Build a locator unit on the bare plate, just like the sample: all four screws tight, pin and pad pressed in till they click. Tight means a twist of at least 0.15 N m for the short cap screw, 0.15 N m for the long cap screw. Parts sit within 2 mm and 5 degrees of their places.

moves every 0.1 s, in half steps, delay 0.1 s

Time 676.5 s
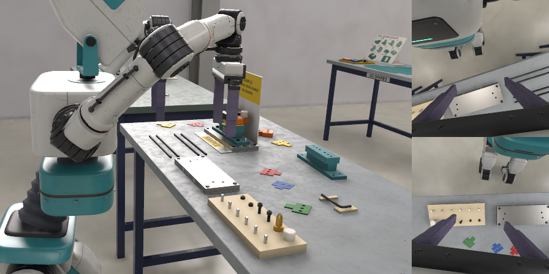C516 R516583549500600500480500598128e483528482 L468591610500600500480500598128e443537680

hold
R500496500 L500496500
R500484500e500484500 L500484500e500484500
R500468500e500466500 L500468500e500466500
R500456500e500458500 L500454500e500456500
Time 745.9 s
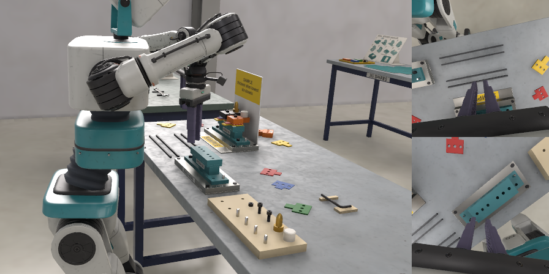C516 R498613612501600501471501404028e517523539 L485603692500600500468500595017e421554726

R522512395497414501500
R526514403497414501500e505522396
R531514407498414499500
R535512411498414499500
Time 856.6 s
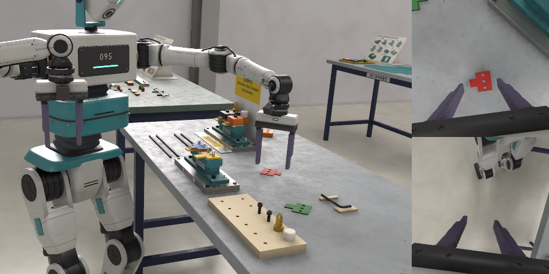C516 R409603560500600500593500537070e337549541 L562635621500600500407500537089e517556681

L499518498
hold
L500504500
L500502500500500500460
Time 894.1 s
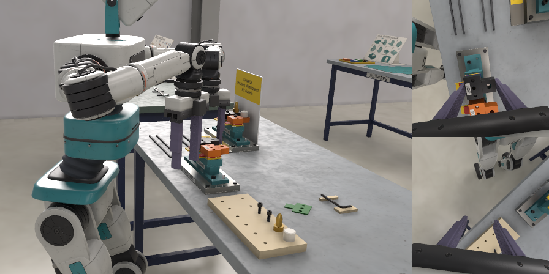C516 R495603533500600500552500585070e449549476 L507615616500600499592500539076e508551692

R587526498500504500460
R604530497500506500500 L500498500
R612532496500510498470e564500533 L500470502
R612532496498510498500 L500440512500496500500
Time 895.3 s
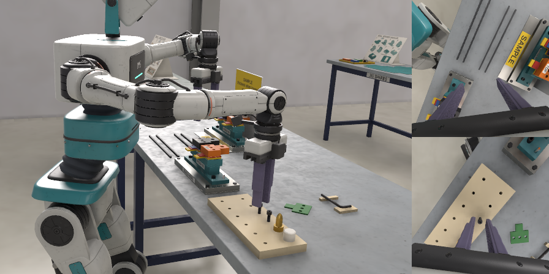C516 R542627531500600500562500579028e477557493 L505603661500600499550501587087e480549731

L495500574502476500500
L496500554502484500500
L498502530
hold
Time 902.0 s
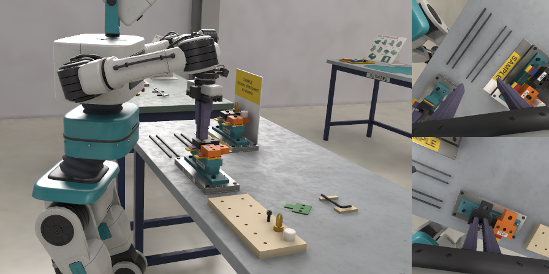C516 R502609615499600500539500408011e497533541 L504603673500600500538500593087e469550738

R504500503500616498500
R504500503500616498500
R504500503500616498500
R504500503500616498500
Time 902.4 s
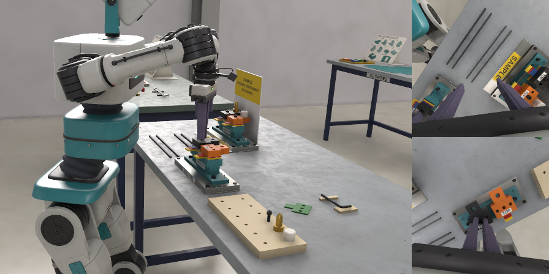C516 R502609615499600500453500412011e496527541 L504603673500600500538500593087e469550738

R504500501500612500500
R504500501500598500510
R502500500498564498507
R502500500498532498500
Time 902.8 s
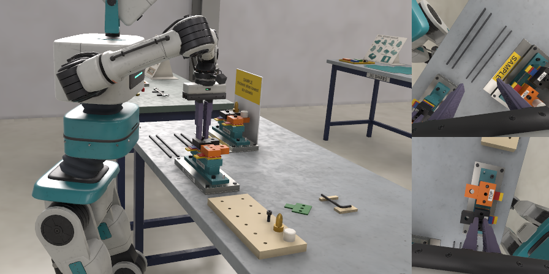C516 R503609615500600500405500470011e494523543 L504603673500600500538500593087e469550738

R502500500500512500500
hold
hold
hold
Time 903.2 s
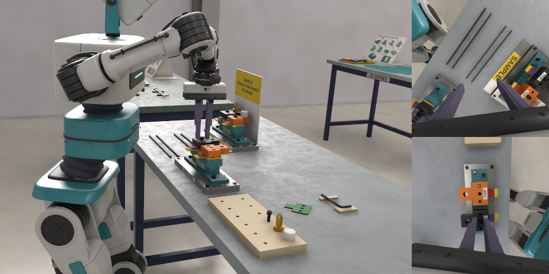C516 R503609615500600500402500479018e494522543 L504603673500600500538500593087e469550738

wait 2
R500498500500450500500
R500498500500400500500
R500500500500386500500
R500502500500384500500
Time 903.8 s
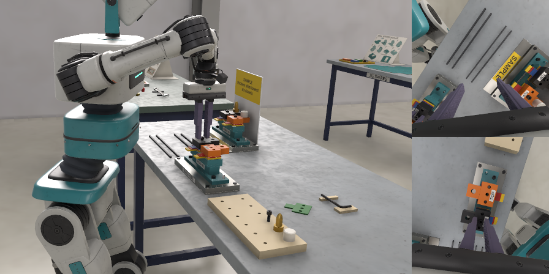C516 R503609615500600500424500435018e495527542 L504603673500600500538500593087e469550738

R500500500500384500500e507520495
R500500500500384500500
R500500498500384500500
R500500500500384500500
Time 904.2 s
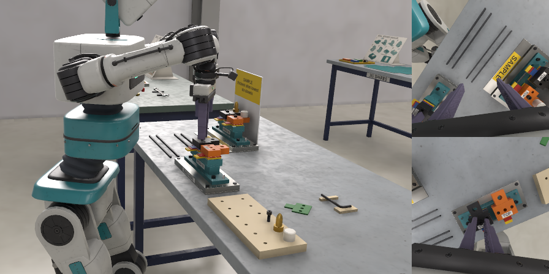C516 R503609615500600500503500400018e497532541 L504603673500600500538500593087e469550738

R500500500500384500500
R500500500500384500500
R500500500500384500500
R500500500500384500500
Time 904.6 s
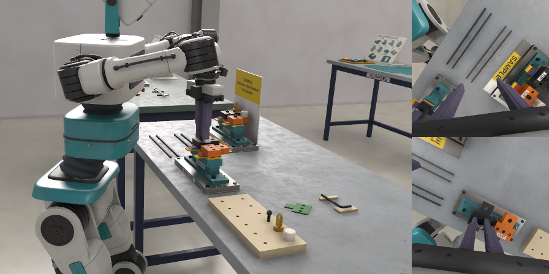C516 R503609615500600500580500440018e498537540 L504603673500600500538500593087e469550738

R500500500500384500500
R500500500500384500500
R500500500500384500500e502510500
R500500500500384500500
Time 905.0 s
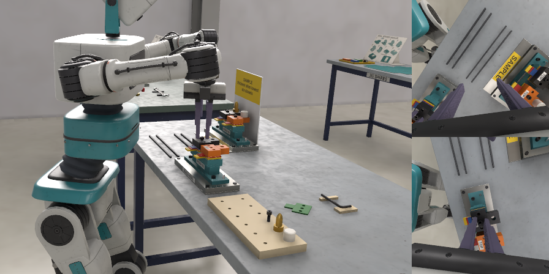C516 R503609615500600500597500525018e499540540 L504603673500600500538500593087e469550738

R500500500500384500500
R500502500500384500500
R500500500498384500500
R500500500498384500500
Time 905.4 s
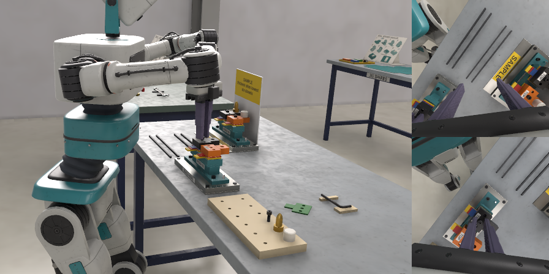C516 R503609615500600500541500591018e500544540 L504603673500600500538500593087e469550738

R500500500500384500500
R500500500500384500500
R500500500500384500500
R500500500500386500500
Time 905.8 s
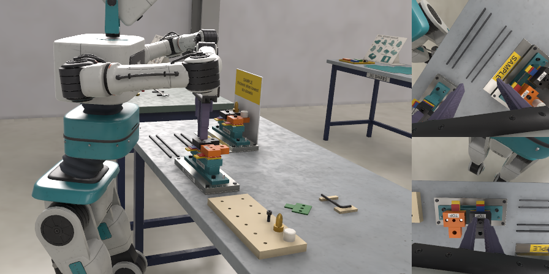C516 R503609615500600500464500593018e500546540 L504603673500600500538500593087e469550738

R500500500498392500500
R500502500498402500481
R500500500500434500500
R500500500500470500500
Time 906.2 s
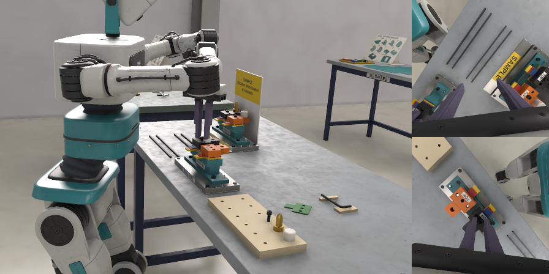C516 R503609615500600500405500531018e500549540 L504603673500600500538500593087e469550738

R500500500500490500500
hold
hold
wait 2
R500500500500550500500
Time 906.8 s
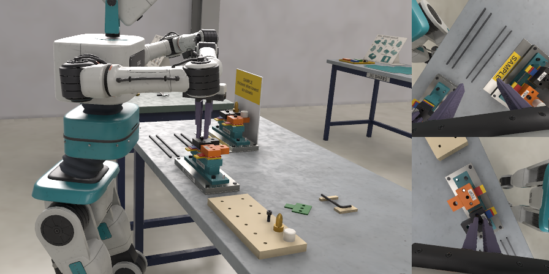C516 R503609615500600500403500523012e500549540 L504603673500600500538500593087e469550738

R500500500500600500500e498484498
R500500500500614500500
R500500500500616500500
R500500500500616500500
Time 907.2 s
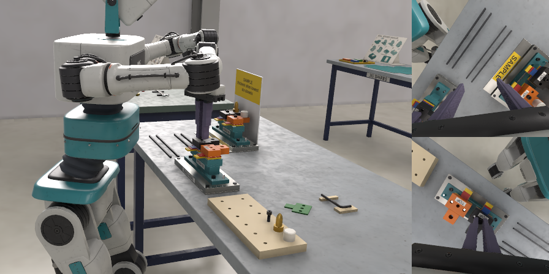C516 R503609615500600500442500581012e500546540 L504603673500600500538500593087e469550738

R500500500500616500500
R500500502500616500500
R500500502500616500500
R500500502500616500500
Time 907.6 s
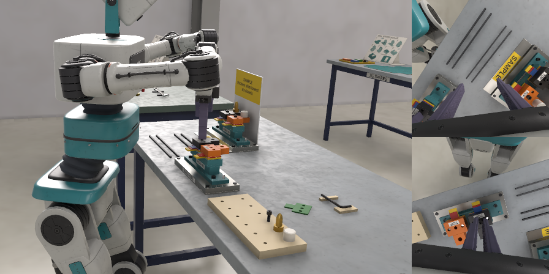C516 R503609615500600499527501596012e500544540 L504603673500600500538500593087e469550738

R500500502500616498500
R500500502500616498500e496480499
R500500502502616500500
R500500502502616500500
